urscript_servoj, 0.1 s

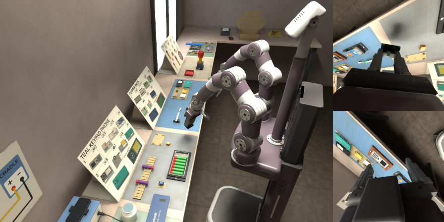R joints 29 -5 33 110 1 18 87, 401 -376 945, 35 -19 -92, -82 41 -40, 94. L joints -25 4 32 106 2 18 1, 426 19 910, 31 -15 -94, 37 93 -3, 34. Torso joints 622. Base. Camera -9 1114 1795, 39 -73 -56, -89 -46 -2
servoj([0.5040, -0.0887, 0.5794, 1.9167, 0.0096, 0.3187, 1.5252]) # right
rq_move(0) # right
servoj([-0.4287, 0.0700, 0.5573, 1.8502, 0.0344, 0.3151, 0.0230]) # left
rq_move(163) # left
set_torso([0.622])
set_base([0.000, 0.000, 0.0000])

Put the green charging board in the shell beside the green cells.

servoj([0.5031, -0.0894, 0.5798, 1.9173, 0.0042, 0.3172, 1.5306]) # right
servoj([-0.2864, -0.0057, 0.5844, 1.9394, 0.0281, 0.2876, -0.4658]) # left
rq_move(255) # left
set_base([0.000, 0.000, 0.0002])
